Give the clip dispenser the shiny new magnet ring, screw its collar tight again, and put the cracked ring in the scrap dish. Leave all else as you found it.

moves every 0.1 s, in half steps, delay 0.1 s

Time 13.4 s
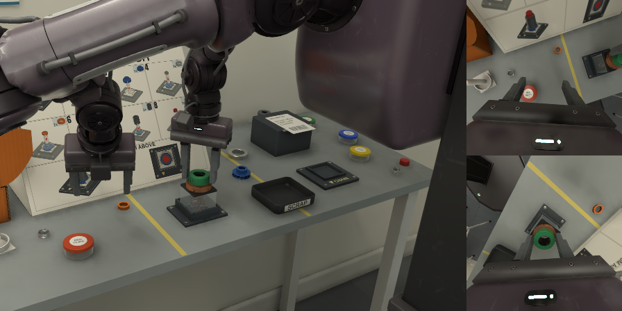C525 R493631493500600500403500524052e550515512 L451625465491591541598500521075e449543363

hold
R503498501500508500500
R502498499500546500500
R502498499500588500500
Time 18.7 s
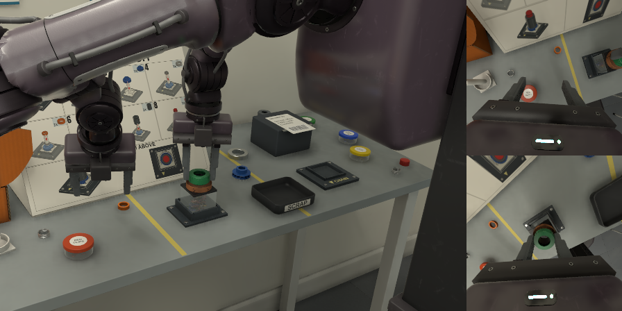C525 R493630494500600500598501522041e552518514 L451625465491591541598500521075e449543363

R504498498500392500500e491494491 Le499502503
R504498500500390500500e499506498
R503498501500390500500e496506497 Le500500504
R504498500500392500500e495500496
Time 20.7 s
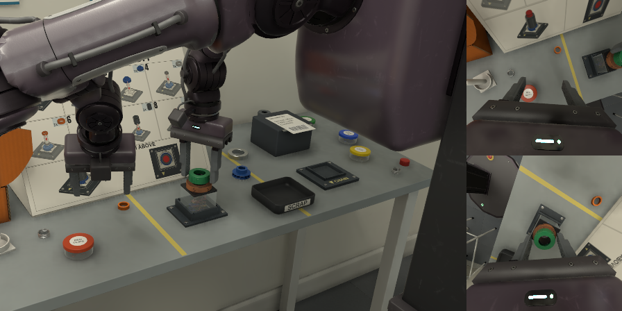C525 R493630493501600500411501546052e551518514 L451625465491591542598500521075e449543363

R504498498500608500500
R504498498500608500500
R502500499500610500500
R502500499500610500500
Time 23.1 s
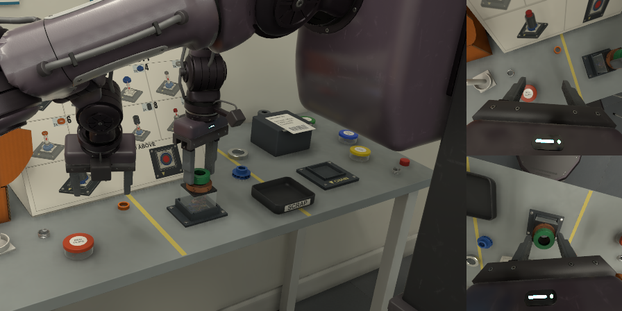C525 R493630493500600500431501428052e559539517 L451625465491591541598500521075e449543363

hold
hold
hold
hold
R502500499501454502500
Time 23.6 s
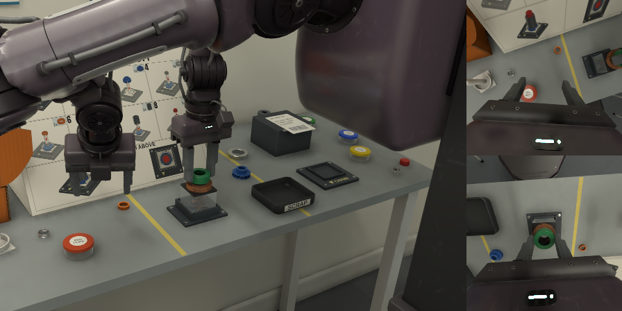C525 R493630494500600500419500441041e559541517 L451625465491591542598500521075e449543363

R502500499500408500500
R502498499500392500500e486470499
R504498498500390500500
R504498498500390500500
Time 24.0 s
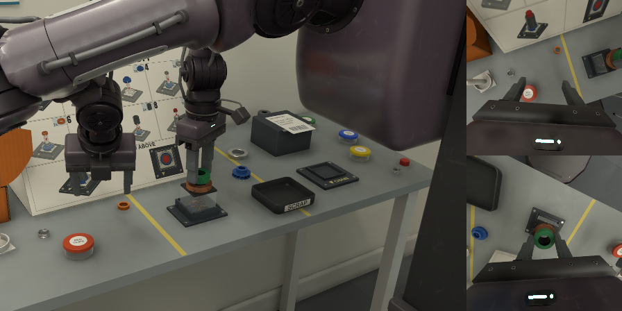C525 R493630494500600500462501408041e558537517 L451625465491590542598500521075e449543363

R504498498500390500500e487466498
R504498498500392500500
R504498498500392500500
R504498498500390500500
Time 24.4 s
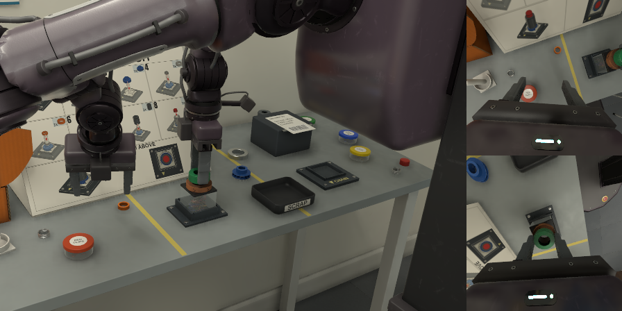C525 R493630494500600501542501409041e556530517 L451625465491591542598500521075e449543363

R504498498500390500500e484466491
R504498498500390500500
R504498498500392500500
R504498498500392500500e483464484
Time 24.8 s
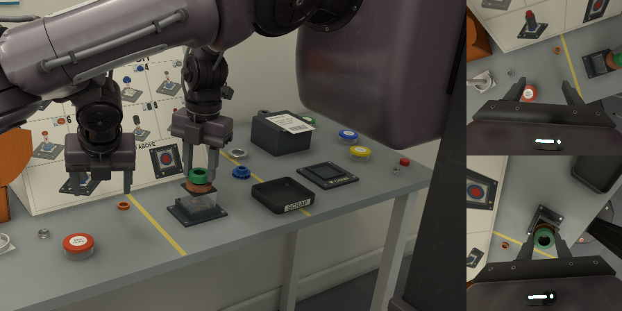C525 R493630494499600500596501471041e554522516 L451625465491591542598500521075e449543363

R502498499500390500500
R502498499500390500500e486476487
R504498500500390500500e493490490
R504500500500392500500e494498494
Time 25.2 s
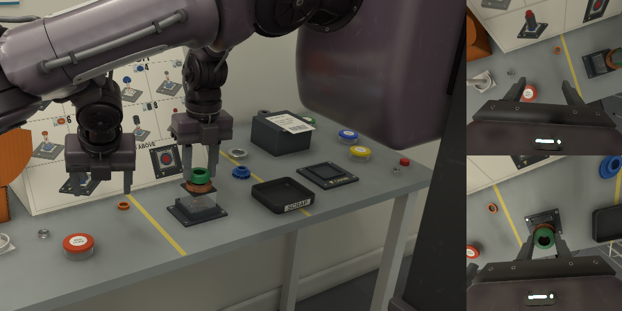C525 R493629493500600500586500551041e551515513 L451625465491590542598500521075e449543363

R504498500500392500500e494500494
R503500501500390500500e496506497
R504500500500390500500e500512500
R504498500500392500500e496502497
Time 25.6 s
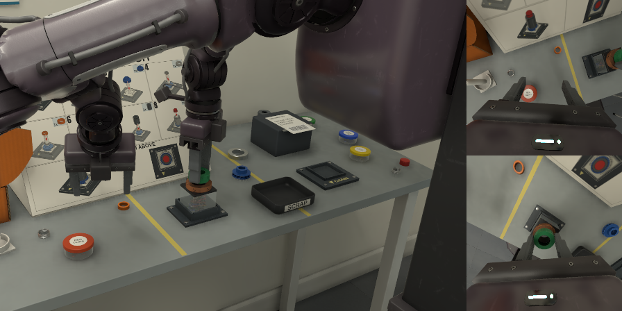C525 R493629494500600500520500598041e550515513 L451625465491591541598500521075e449543363

R504500500500390500500e495500496
R504500498500390500500e495502496
R504498498500390500500e500510500
R504498498500392500500e500506500
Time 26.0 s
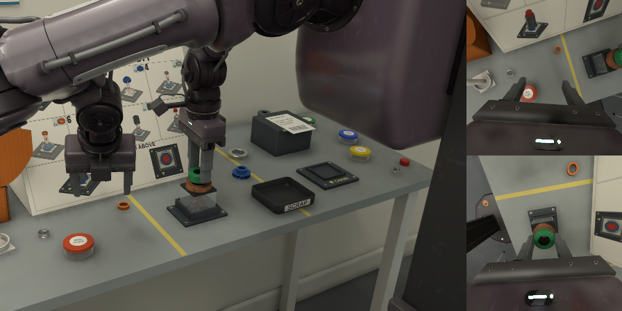C525 R493629494500600500441500581041e550514513 L451625465491591541598500521075e449543363

R504498500500398500511e494496492
R504500500500436500500
R504500500499478498500
hold
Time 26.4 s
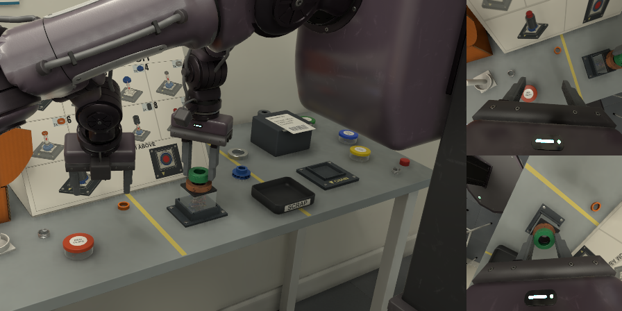C525 R493629494500600500403500525041e550513512 L451625465491590542598500521075e449543363

hold
hold
R502498499501508502500
R502498499501546502500
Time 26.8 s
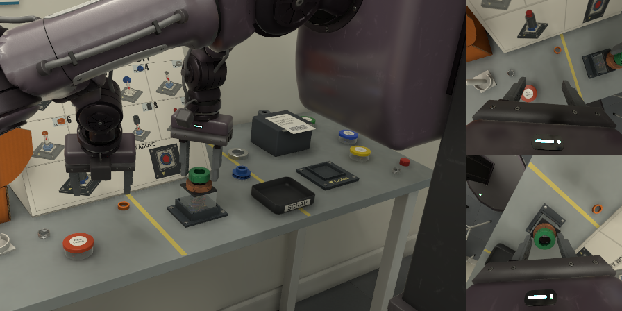C525 R493629494501600500403501524052e549514512 L451625465491591541598500521075e449543363

R502498499500588500500
R502498499500606500500
R503498501500610500500
R504498500500610500500
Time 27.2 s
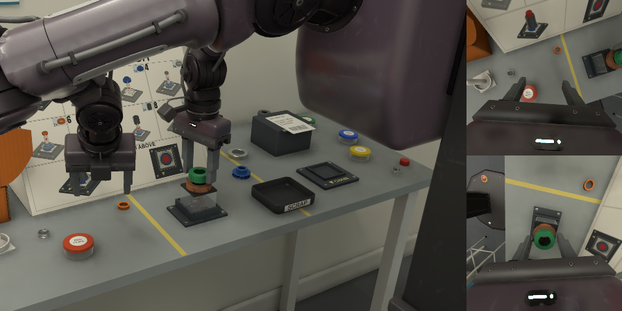C525 R493629493501600500430500571052e552519515 L451625465491591542598500521075e449543363

R503498501500610500500
R502498499501608502500
R502500499501608502500
R504500498500610500500
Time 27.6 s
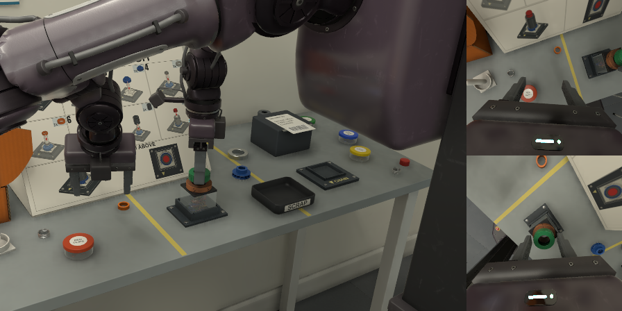C525 R493629494500600499505501600052e555527517 L451625465491591542598500521075e449543363

R503498501500610500500
R502498499500608500500
R504500498500610500500e503524496
R504500500500610500500e499506498
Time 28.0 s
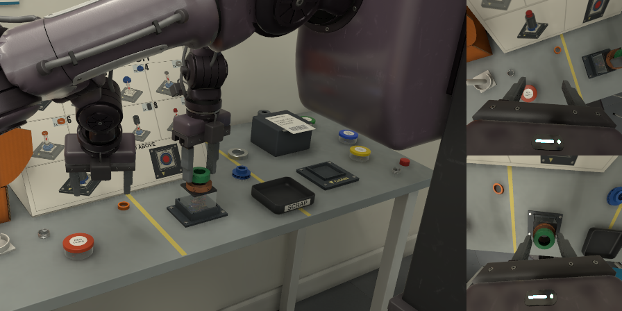C525 R493629493500600499578501563052e558534518 L451625465491591542598500521075e449543363

R503498501500608500500e496500497
R502498499500608500500e495504496
R502498499500610500500e494496497
R502498499500610500500e496498497
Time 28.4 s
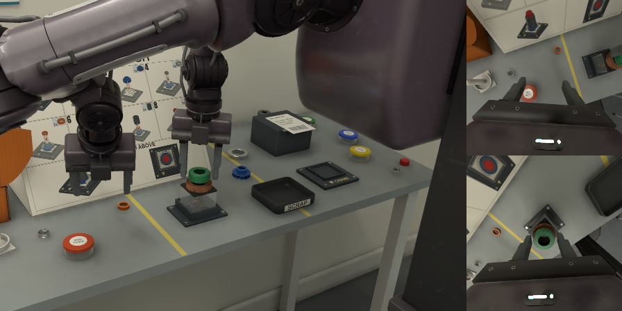C525 R493629493500600500599500485052e558536518 L451625465491590542598500521075e449543363

R503498501500610500500e496500497
R504498500500610500500e496500497
R504498500500608500500e496500497
R502498499500608500500e495500496
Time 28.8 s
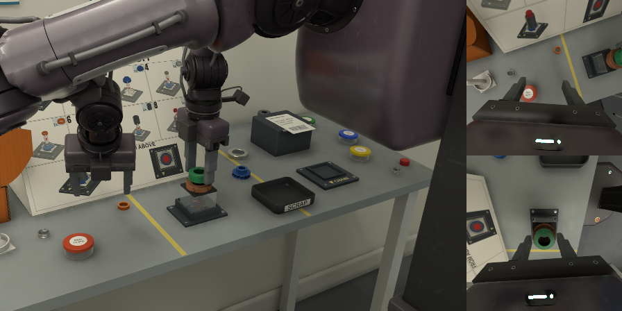C525 R493629494500600500555500417052e558535518 L451625465491591541598500521075e449543363

R502500499500610500500e495502496
R502500499500610500500e495500496
R504498500500610500474
R504498500500610500500
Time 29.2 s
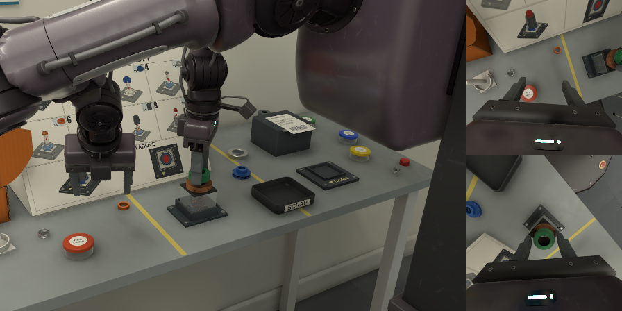C525 R493629493500600500476500403052e558535518 L451625465491591542598500521075e449543363

R504500500500602500500e504524495
R503498501500562500500
R502498499500522500500
hold
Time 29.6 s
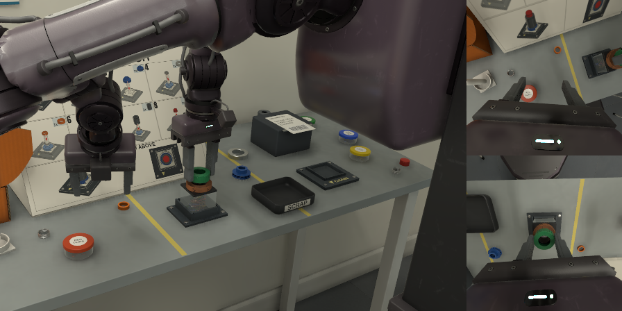C525 R493629493500600500421500438041e559539517 L451625465491591541598500521075e449543363

hold
hold
hold
R504498500500454500500
R504498500500408500500
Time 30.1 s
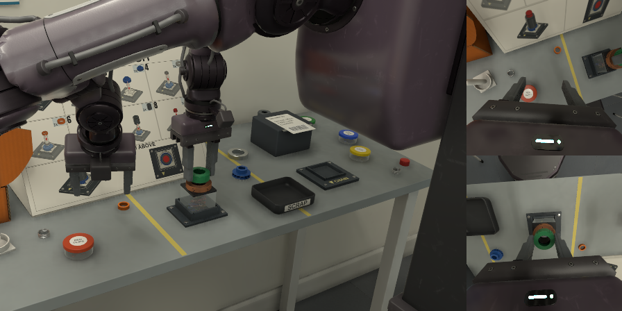C525 R493629494500600500422500438041e559540517 L451625465491591542598500521075e449543363

R503498501500392500500e488472499
R502498499500390500500
R502498499500390500500e487466498
R504498498500390500500
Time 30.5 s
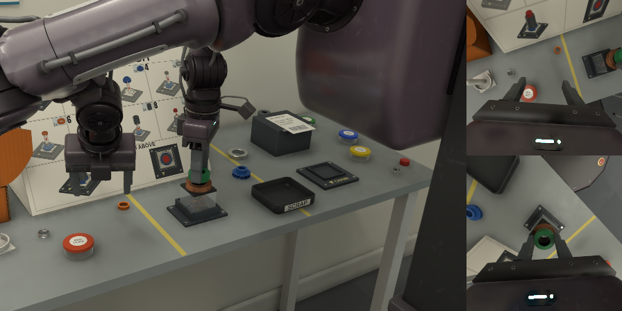C525 R493629494500600500481500402041e558534518 L451625465491590542598500521075e449543363

R504498498500390500500
R504498498500390500500
R504498498500390500500e486462491
R504498498500392500500
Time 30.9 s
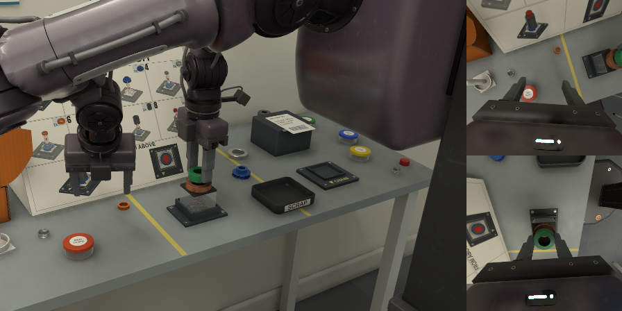C525 R493629494500600500568500427041e555527517 L451625465491591541598500521075e449543363

R504498498500392500500
R504498498500390500500
R504498498500390500500e483464484
R504498498500390500500
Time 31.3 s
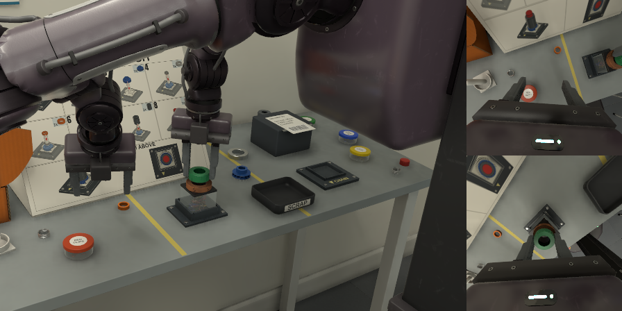C525 R493629494500600500600500502041e553520515 L451625465491591541598500521075e449543363

R504498498500390500500e489482488
R504498498500392500500e494496494
R504498498499392498500e497504499
R504498498499390498500e496504497
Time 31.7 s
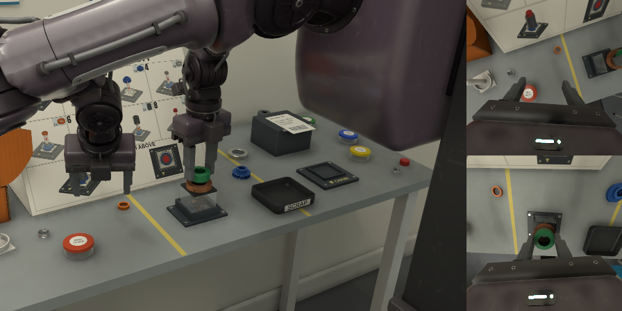C525 R493629494500600500566500575041e550514513 L451625465491591541598500521075e449543363

R504498500498390501500e499500498
R504498500498390501500e499502498
R504498500500390500500e498504501
R503498501500392500500e496504497
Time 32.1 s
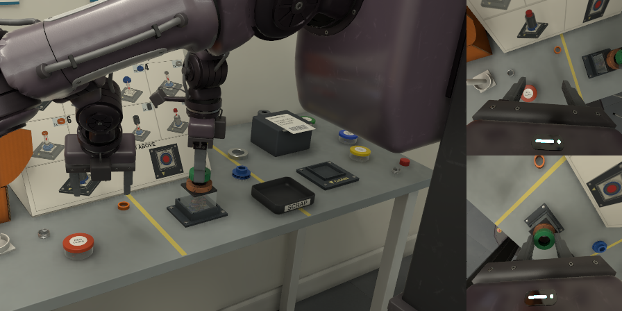C525 R493629493500600499489501599041e550514513 L451625465491590542598500521075e449543363

R503500501500392500500e494502494
R502498499500390500500e494500494
R502496499500390500500e495500496
R503496501500398500500e502510504
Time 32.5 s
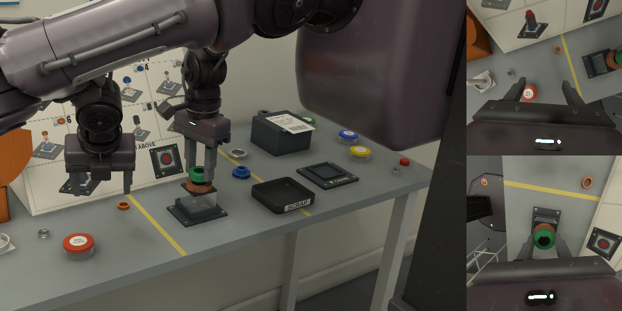C525 R493629493501600500419501559041e550514513 L451625465491591542598500521075e449543363

R504492500500438500500
R504484500500478500500
R502480499
R502482499
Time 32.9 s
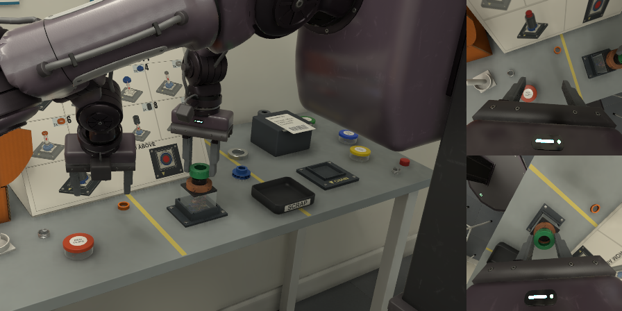C525 R493626493501600500403501524041e551514513 L451625465491591541598500521075e449543363

hold
hold
hold
R504484503500504500500
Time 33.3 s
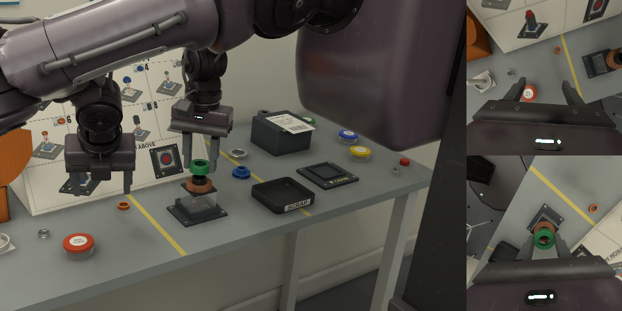C525 R493625493501600500403501524041e551512513 L451625465491591541598500521075e449543363

R508470507501510502500
R525468525501522502500
R541476546500532500500
R553492565500538500500
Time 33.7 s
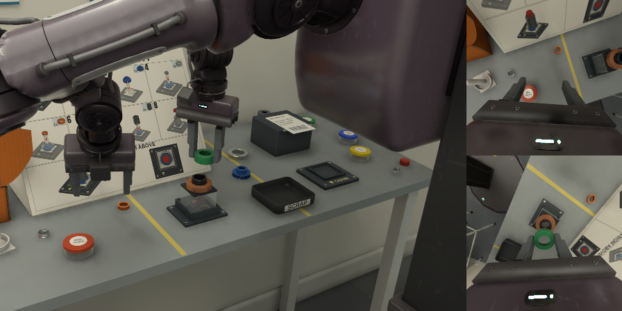C525 R496620497500600501406500535041e555509516 L451625465491590542598500521075e449543363

R558512571500542500500
R555540564500544500500
R543562550500544500500
R529578532500544500500
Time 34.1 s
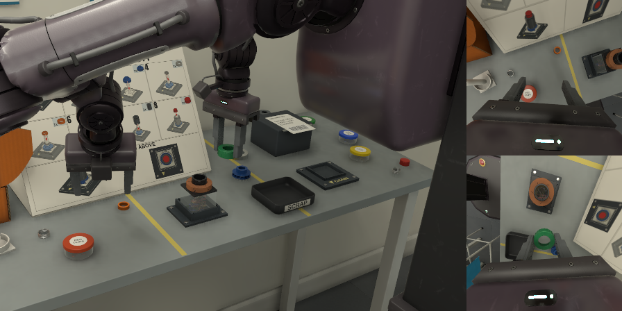C525 R508625512501600500423500563041e566511525 L451625465491591541598500521075e449543363

R516586517500542500500
R507580505501538502500
R504566500501530502500
R504544500500518500500
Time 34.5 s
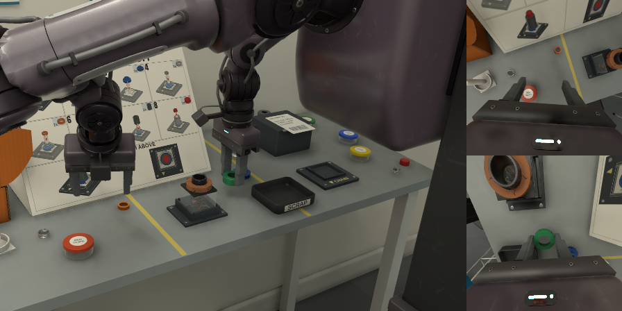C525 R510643515501600500445501584041e568525526 L451625465491591542598500521075e449543363

R503524501
R502512499501502502500
R502506499501500502516
R502502499
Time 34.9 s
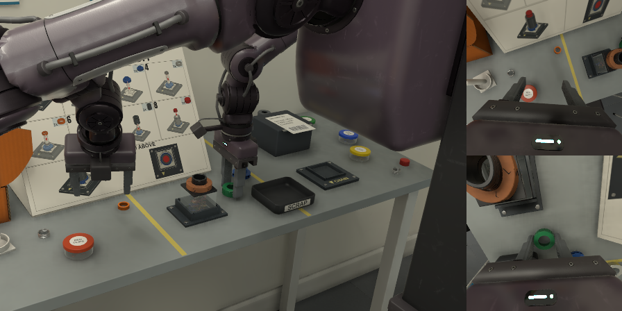C525 R510648515501600500450500587041e567531525 L451625465491591541598500521075e449543363

hold
R504500498
hold
hold
hold
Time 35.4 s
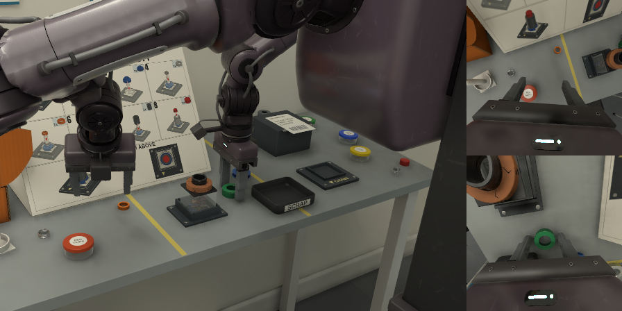C525 R511649515500600500450500587057e567531525 L451625465491591541598500521075e449543363

R502484499 L513496507
R501468502500504500518 L527494517
R502456512505520502500 L545492528
R505452527510538506500 L557490538
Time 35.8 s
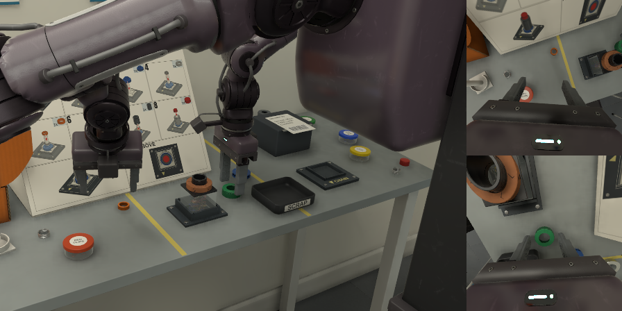C525 R510645516500600501453500588057e567529525 L455625468491591541598500521075e449545365

R507458546514554509500 L570488546500502500500
R507470564516564512500 L578488551
R508482573515566515500 L579488553
R508488575513564516500 L579486553
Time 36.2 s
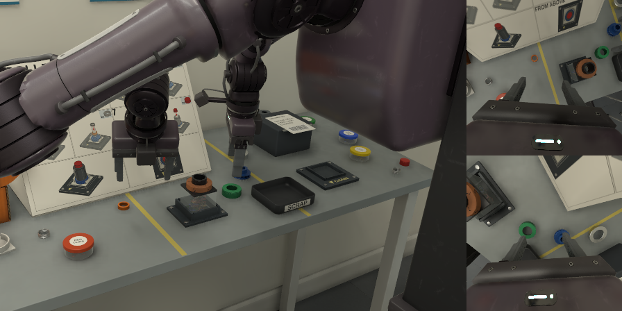C525 R511637527495599512494488599075e574526529 L470622478491590542598500520075e450556376

R507490576514564517500 L579488553498502501500
R508492575513564520500 L578492551
R508492575513564525500 L568498545
R508492575511564526500 L557506538
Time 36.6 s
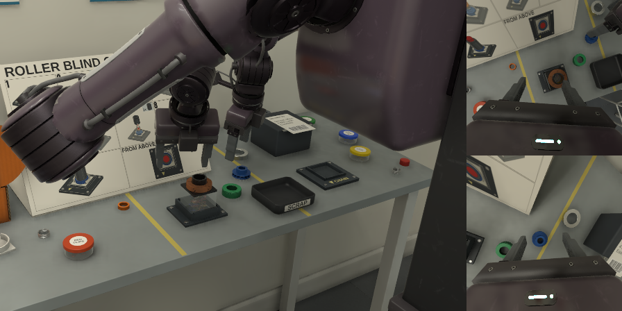C525 R512635544490596525544481588075e581528532 L487621490491591541598500519075e455567394

R506494574511562528500 L536516521
R505500572512560530500 L514520506
R507510564509556529500 L504514498
R504518554506550528500e507524496 L501504497502502499500
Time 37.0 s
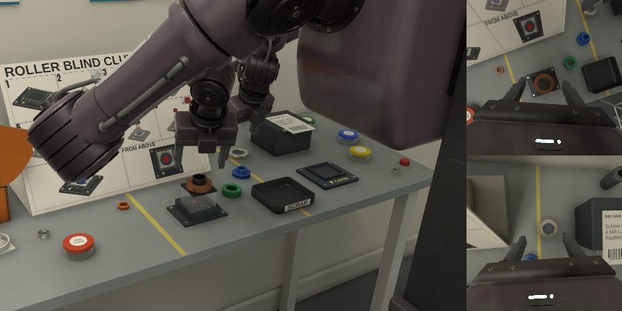C525 R514635561485591538582490556075e588532533 L493624494491591541598501520075e459571402

R504524532504536520500e499524494
R502522512504520512500
R502514499503508505500
hold
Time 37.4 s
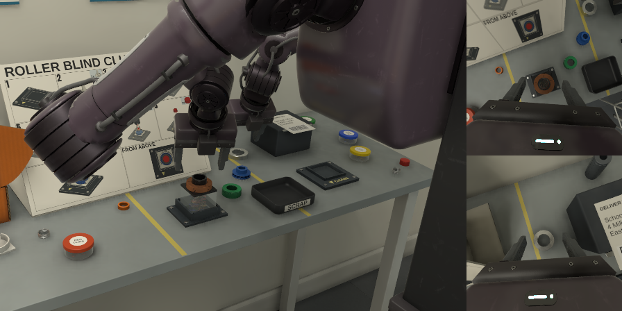C525 R514640567483588545594500535075e590537532 L493624495492591542598500519075e459571401

R501498497
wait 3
R499498498 L501498497
R498498496
hold
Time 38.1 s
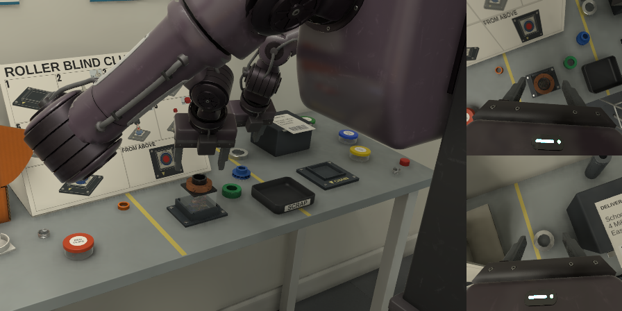C525 R514640567483588545594500535075e590537532 L493624494492591542598500519075e459571401

L501498497
hold
hold
L502508499500500500492
L502518499
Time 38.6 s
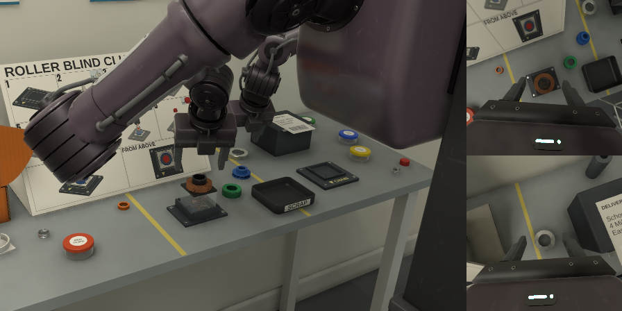C525 R514640567483588545594500535075e590537532 L493624494492591542598500519075e459571401

L502528499
L502530499500500500500
L501526497
L501516497
